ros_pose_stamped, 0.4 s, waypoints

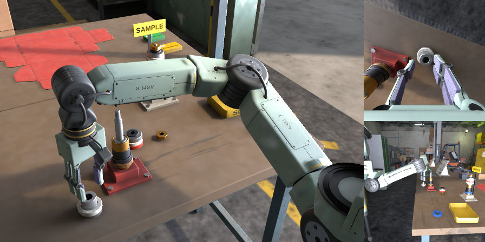R 721 165 87, 2 0 -100, 10 100 0, 44. Camera 214 524 687, 47 -66 -58, -80 -60 2
pose: {position: {x: 0.7207, y: 0.1653, z: 0.0875}, orientation: {x: 0.050, y: 0.999, z: 0.000, w: 0.009}}
gripper: {position: 0.0439}

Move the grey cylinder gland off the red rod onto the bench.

pose: {position: {x: 0.6883, y: 0.1075, z: 0.1218}, orientation: {x: 0.049, y: 0.989, z: -0.009, w: 0.141}}
gripper: {position: 0.0606}
